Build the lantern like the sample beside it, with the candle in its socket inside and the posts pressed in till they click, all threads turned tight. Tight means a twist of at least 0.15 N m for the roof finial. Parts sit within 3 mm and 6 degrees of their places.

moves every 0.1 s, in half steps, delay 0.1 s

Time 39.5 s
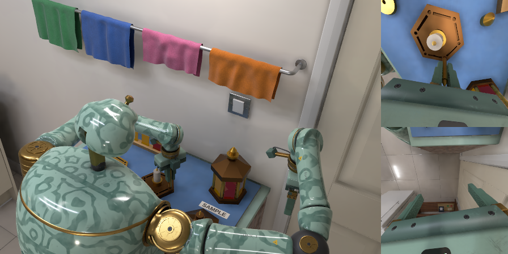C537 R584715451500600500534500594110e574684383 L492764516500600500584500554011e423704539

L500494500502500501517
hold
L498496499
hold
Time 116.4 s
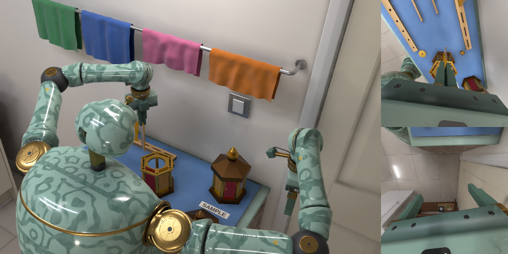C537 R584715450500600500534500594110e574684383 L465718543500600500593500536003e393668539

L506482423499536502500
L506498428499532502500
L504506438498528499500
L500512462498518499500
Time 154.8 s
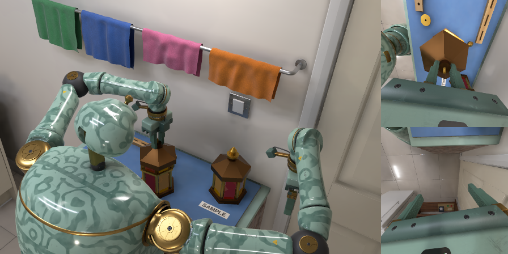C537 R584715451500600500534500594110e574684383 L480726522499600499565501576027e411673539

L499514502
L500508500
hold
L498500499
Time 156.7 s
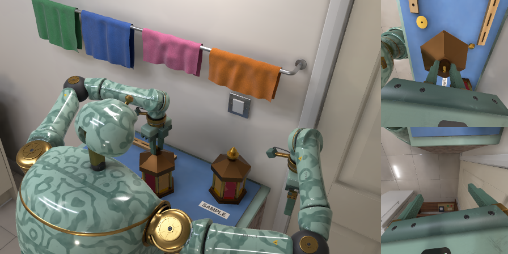C537 R584715451500600500534500594110e574684383 L480734523499600499566501575027e410679541

L501504498
L501512498
hold
L498504499
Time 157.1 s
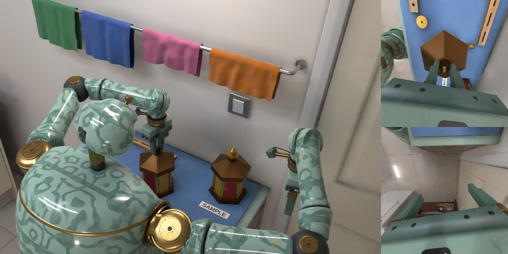C537 R584715450500600500534500594110e574684383 L480734523499600499566501575027e410679541

hold
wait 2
L498504499500498500522
hold
L500502500501500498500
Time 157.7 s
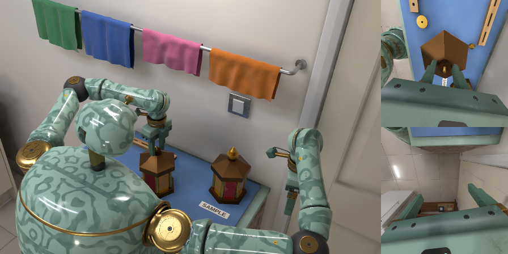C537 R584715450500600500534500594110e574684383 L480735523499600499566501575048e410679541

hold
L498494499
L498472499
L494448498500500500504
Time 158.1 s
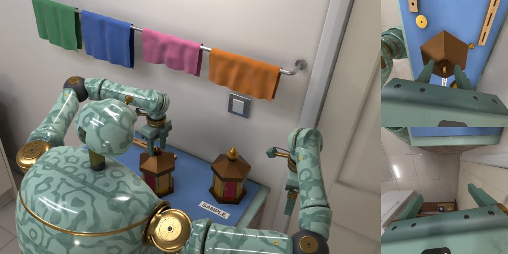C537 R584715450500600500534500594110e574684383 L480734523500600500566500575049e410679541

L466446490500496500500
L435464483500490500507
L417504481500488500500
L415544481500488500504
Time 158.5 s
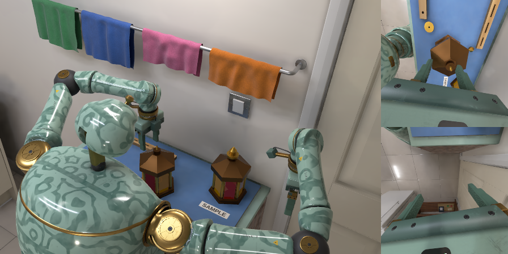C537 R584715450500600500534500594110e574684383 L471725521500600500563500578057e403672540

L417568481499490502500
L425576481499490502500
L439584485500492500500
L455594488500494500504
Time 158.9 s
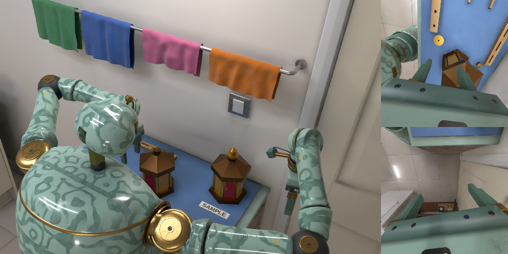C537 R584715450500600500534500594110e574684383 L456737517500600500557500582061e388679541

L468602491499496502500
L474604493499496502500
L477598495
L482588495501498498500
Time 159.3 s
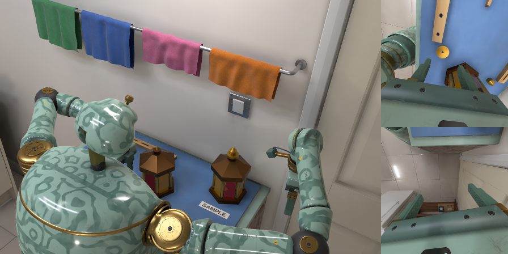C537 R584715450500600500534500594110e574684383 L448761515500600500554501584065e382693542

L489562498
L496536500
L500516500
L498508499
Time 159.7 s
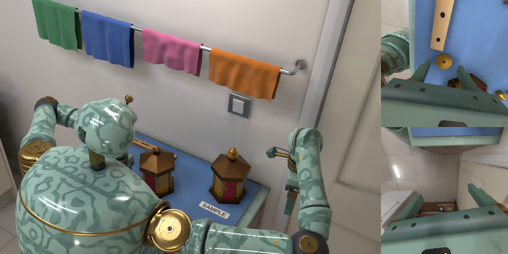C537 R584715450500600500534500594110e574684383 L446773515500600500553500585065e380702542

hold
hold
hold
L498516499
L496530500
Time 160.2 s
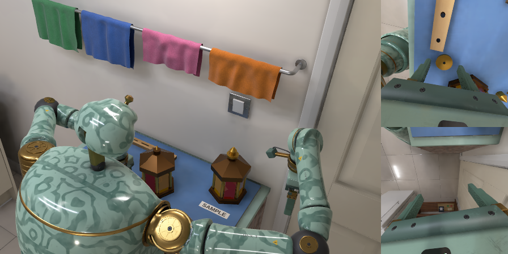C537 R584715450500600500534500594110e574684383 L446773515500600500553500585065e380703542

L496526500
L498512499
hold
hold
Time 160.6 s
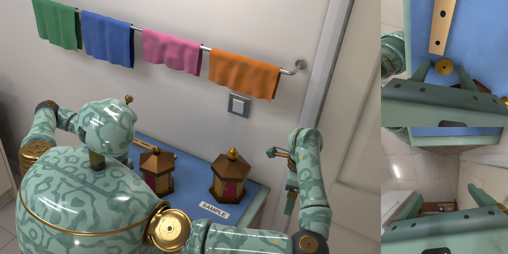C537 R584715451500600500534500594110e574684383 L445778515500600500553500585065e380706541

L500498500500500500470
hold
hold
hold
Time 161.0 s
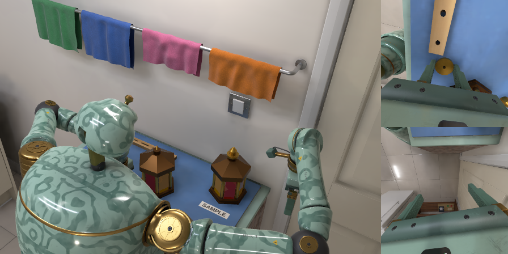C537 R584715450500600500534500594110e574684383 L445778515500600500553500585040e380706541

L498498499
L498488499500500500493
L500472500500500500504
L509442501500504500500
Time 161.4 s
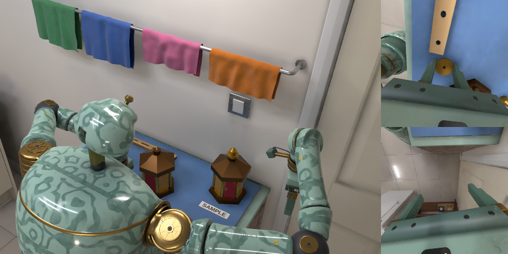C537 R584715450500600500534500594110e574684383 L445777515500600500553500585040e379705541

L515412502500508500500
L521394504499514502500
L526390504499518502500
L532390506500520500500
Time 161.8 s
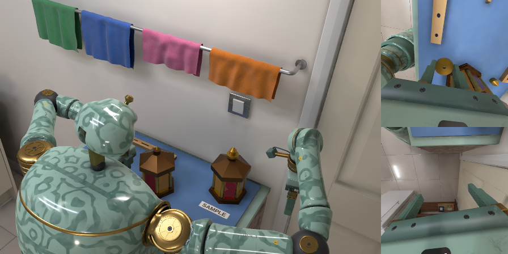C537 R584715450500600500534500594110e574684383 L449758516500600500560500580040e381695542

L536392506500522500500
L546402510500528500500
L554414513500532500500e549462498
L560426514500536500500
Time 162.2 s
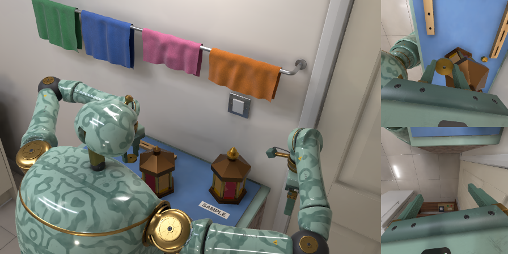C537 R584715450500600500534500594110e574684383 L456739517500600500571500570040e387681542

L561434515500538500500
L561446515500538500500
L560460514501538498500
L558480513501536498500
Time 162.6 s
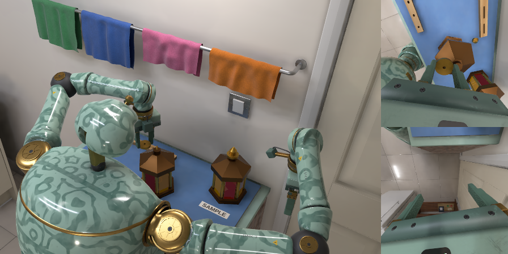C537 R584715450500600500534500594110e574685383 L471723521499600499589501545040e399675541

L549494512501530498500
L531508508501518498500
L511516502
L498514499
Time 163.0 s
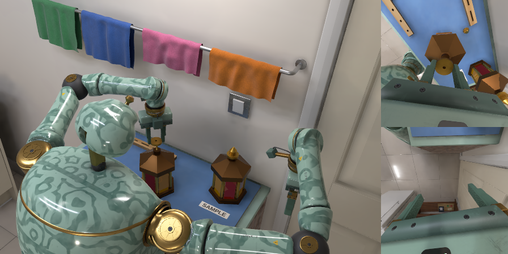C537 R584715450500600500534500594110e574685383 L480723523500600499596500528040e409677540

L497508501
hold
hold
L498500499
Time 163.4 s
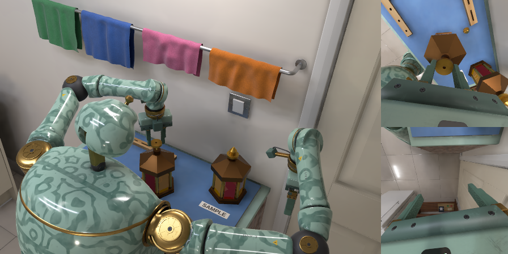C537 R584715450500600500534500594110e574685383 L479725523500600500596500528040e409678541

hold
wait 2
L502504501
L502510501
L502516501
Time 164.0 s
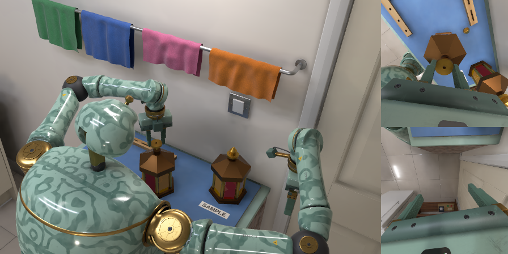C537 R584715450500600500534500594110e574685383 L479726523500600500596500528040e409679541

L500516500
hold
hold
hold
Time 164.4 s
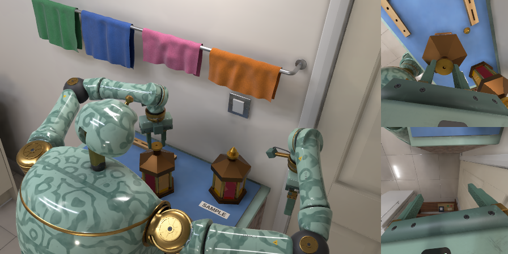C537 R584715450500600500534500594110e574685383 L480728523500600500596500528040e409681541

L500510500
L500520500
L498518499
L498508499502500501520
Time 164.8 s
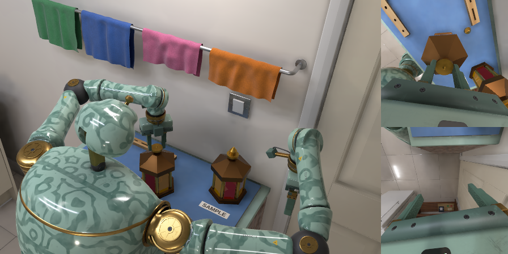C537 R584715450500600500534500594110e574685383 L480731523500600500596500528040e409682541

hold
hold
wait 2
L498490499
L501480503
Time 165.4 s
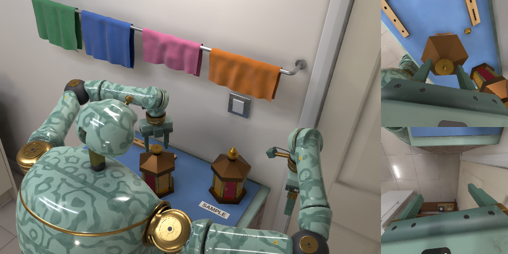C537 R584715450500600500534500594110e574685383 L480732523500600500596500528060e410683541

L509468520500502500497
L519464541
L529484563500504500500
L534516576500506500496
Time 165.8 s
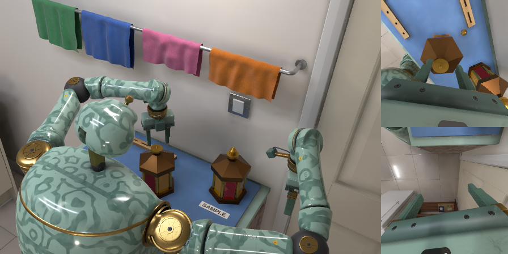C537 R584715450500600500534500594110e574685383 L482726528500600500596500528057e411680541

L534548574500506500500
L530568564
L523580553503502499500
L518588542503504499500
